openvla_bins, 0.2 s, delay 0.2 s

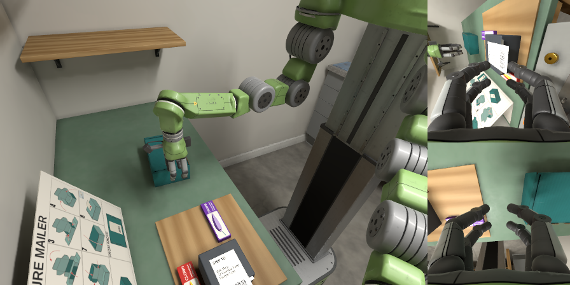R -127 98 778, -4 77 63, -36 -60 71, 30, tips 18 -23 146, 18 22 147, -18 22 147, -18 -22 146. L 87 365 499, -39 -9 92, 19 97 17, 29, tips 19 23 146, 18 -23 147, -18 -22 146, -18 23 147. Base. Camera 1550, 4 -77 -64

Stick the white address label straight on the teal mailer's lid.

128 129 127 128 128 128 61 128 128 128 128 128 128 128 128 128 128 128 128 124 134 143 128 128 128 48 128 128 128 128 128 129 128 127 128 128 128 129 128 128 128
